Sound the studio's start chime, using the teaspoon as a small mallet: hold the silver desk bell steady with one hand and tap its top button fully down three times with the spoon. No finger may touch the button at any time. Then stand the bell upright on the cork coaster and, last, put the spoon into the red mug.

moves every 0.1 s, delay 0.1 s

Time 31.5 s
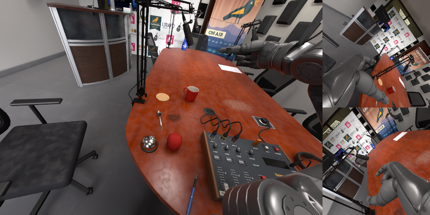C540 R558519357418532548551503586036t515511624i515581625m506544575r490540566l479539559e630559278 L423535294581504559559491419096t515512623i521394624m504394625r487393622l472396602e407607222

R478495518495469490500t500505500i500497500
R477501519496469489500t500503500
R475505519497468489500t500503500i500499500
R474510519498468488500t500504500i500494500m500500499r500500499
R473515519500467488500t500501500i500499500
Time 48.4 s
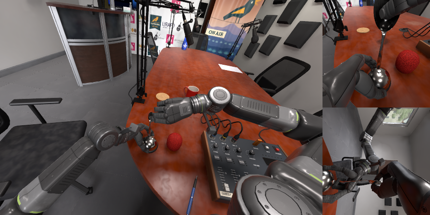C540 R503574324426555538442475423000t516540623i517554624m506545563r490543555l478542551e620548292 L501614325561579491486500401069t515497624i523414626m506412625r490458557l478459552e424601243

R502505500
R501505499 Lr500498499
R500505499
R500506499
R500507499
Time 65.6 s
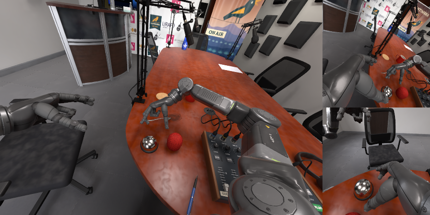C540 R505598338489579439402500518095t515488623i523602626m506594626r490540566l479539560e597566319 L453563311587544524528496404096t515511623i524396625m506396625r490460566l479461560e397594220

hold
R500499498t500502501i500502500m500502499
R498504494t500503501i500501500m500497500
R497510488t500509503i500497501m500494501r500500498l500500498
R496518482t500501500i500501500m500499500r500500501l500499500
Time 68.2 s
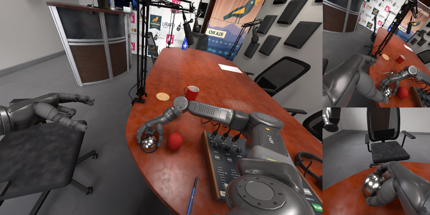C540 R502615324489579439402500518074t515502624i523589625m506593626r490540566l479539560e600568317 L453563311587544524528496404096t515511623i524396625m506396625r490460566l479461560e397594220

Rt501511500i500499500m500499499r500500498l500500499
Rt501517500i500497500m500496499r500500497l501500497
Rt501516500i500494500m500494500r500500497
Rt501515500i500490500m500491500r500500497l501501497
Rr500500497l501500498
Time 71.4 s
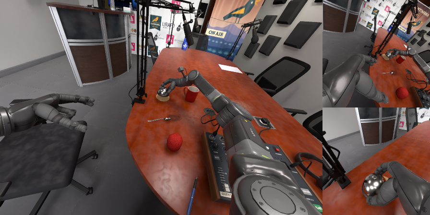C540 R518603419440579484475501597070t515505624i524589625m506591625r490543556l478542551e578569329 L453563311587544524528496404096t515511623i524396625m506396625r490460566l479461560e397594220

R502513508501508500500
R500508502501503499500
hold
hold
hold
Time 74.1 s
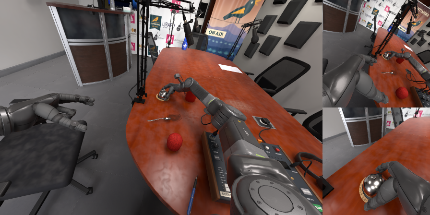C540 R519614424440579491486500599096t515490623i524603624m506605625r490541565l478539558e576572329 L453563311587544524528496404096t515511623i524396625m506396625r490460566l479461560e397594220

Rl501500501
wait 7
R507486499t500498499i500502499m500502500
R515473497
R525460487500500500500t500498500i500502500
R529458473500498500500
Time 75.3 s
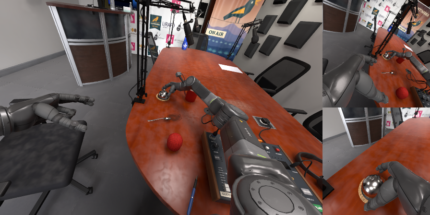C540 R523608423439579491486500599096t515488623i524606624m506606625r490540566l479539559e582569328 L453563311587544524528496404096t515511623i524396625m506396625r490460566l479461560e397594220

R529465456500497499500
R523478442499496499500
R515491434499496499500
R510499431499496499500
R505507431498496499500
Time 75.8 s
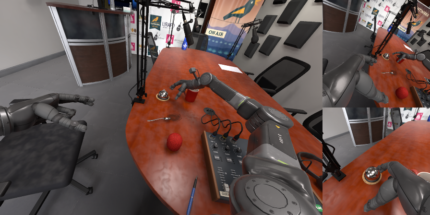C540 R535597396442580488481501598096t515488623i524606624m506606625r490540566l479539559e608556310 L453563311587544524528496404096t515511623i524396625m506396625r490460566l479461560e397594220

R502512434498496499500e529469463
R498515443498496499500
R495516455499497500500
R492516470499497500500
R490514482
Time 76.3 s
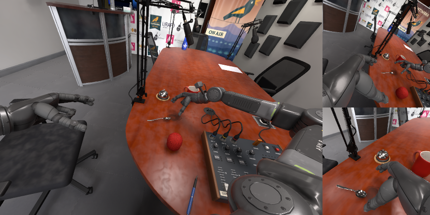C540 R538608372443581484476503597096t515488623i524606624m506606625r490540566l479539559e620549298 L456566311587544524528496404096t515511623i524396625m506396625r490460566l479461560e400598221

R493508492
hold
hold
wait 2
Ri499500500m500493501
Ri496500500m499467495
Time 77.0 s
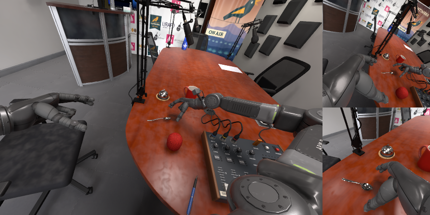C540 R532606370444581483475503597096t515488623i524606624m506606625r490540566l479539559e617545299 L453563311587544524528496404096t515511623i524396625m506396625r490460566l479461560e397594220

Ri493500500m499444473
Ri493499500m500448456
Rm502471460
Ri498500500m501492477
Rm500498491
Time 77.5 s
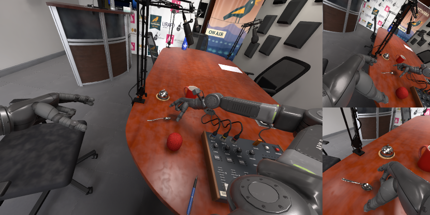C540 R532606370444581483475503597072t515488623i516606624m506544582r490540566l479539559e617545298 L453563311587544524528496404096t515511623i524396625m506396625r490460566l479461560e397594220

Rm500500494
Rt500508502i500498501
R498500498t500513502i500492502
R496502498t500516501i500489501
R494505497t500512500i500488501
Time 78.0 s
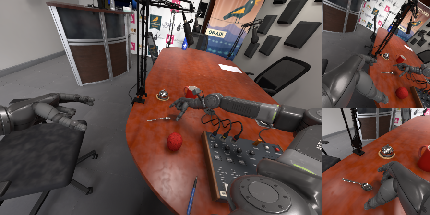C540 R532607370444581483475503597056t515500625i515598626m506544574r490540566l479539559e616545299 L453563311587544524528496404096t515511623i524396625m506396625r490460566l479461560e397594220

R492507496t500509500i500489500
R492508496t500511500i500488500
R491508496t500507500i500489500
R492508496i500490500
R492508496t500503500i500495500
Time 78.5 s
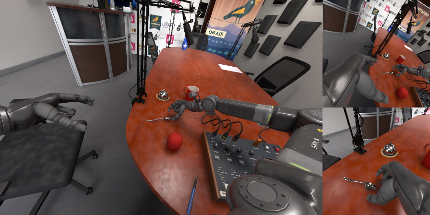C540 R528611369444581483475503597035t515513625i515582626m506544574r490540566l479539559e615547301 L453563311587544524528496404096t515511623i524396625m506396625r490460566l479461560e397594220

R493507497i500497500
R494506497
R495505497i500497500
R495505497t500506499i500492499m500500499r500500499l500500499
R496504498t500502500i500498500m500499500r500499500l500500501
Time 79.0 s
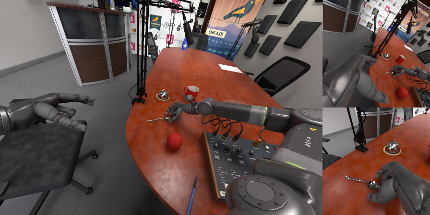C540 R525615368444581483475503597030t515515625i515576626m506544574r490540566l479539559e614549303 L453563311587544524528496404096t515511623i524396625m506396625r490460566l479461560e397594220

R496503498i499502500m500500501
R498502498t500498500m500500501r500500501l500500501
R498502498
Ri500501500
hold
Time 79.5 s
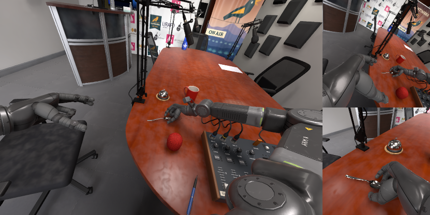C540 R524616367443581483475503597028t515516624i515576625m506543574r490540566l478539560e614550304 L453563311587544524528496404096t515511623i524396625m506396625r490460566l479461560e397594220

Ri500502500
Rt500503500i500498500
Rt500505500i500495500
Rt500505500
Rt500505500
Rt500504500i500495500
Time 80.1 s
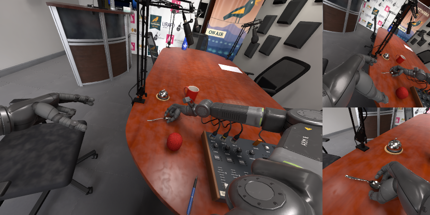C540 R524616367443581483475503597022t515521624i515573625m506543574r490540566l478539560e614550304 L453563311587544524528496404096t515511623i524396625m506396625r490460566l479461560e397594220

Rt500504500
Rt500504500i500495500
Rt500504500i500495500
Rt500504500i500494500
Rt500504500i500494500
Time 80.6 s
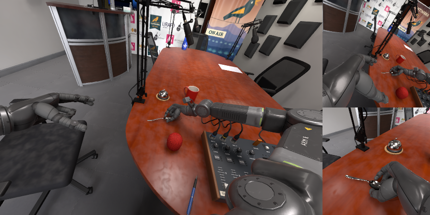C540 R524616367443581483475503597013t515527624i516568626m506543574r490540566l478539560e614550304 L453563311587544524528496404096t515511623i524396625m506396625r490460566l479461560e397594220

Rt500504500i500494500
Rt500505499i500493498r500500499
Rt501517495i502481494m500500497r500500497l501500498
Rt502524491i503475490l501500497
Rt502521492m500500497r500500497
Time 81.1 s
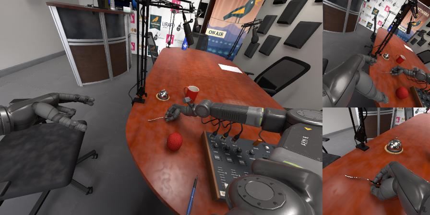C540 R524617367444581483475503597000t516539622i517553622m506544572r490540564l479539558e614550304 L453563311587544524528496404096t515511623i524396625m506396625r490460566l479461560e397594220

Rt501513495i502488495m500500497r500500497l501500497
Rt501504499i501496499m500500497r500500497
Rm500500497r500500497l501500498
Rt501506498i501494498m500500497r500500497l500500498
Ri501493498m500500497l500500498
Rm500500497r500501497l500500498
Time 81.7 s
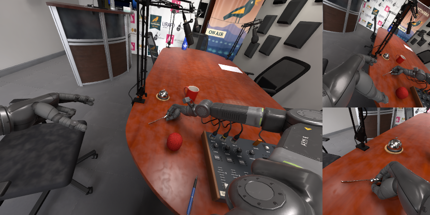C540 R524617367444581483475503597000t515539622i517553623m506544567r490540559l479539554e614550304 L453563311587544524528496404096t515511623i524396625m506396625r490460566l479461560e397594220

Rt501507498m500500497l500501498
Ri501493497m500500497
Rm500501498r500501499l500501499
R500491500m500501498l500501499
R502479501
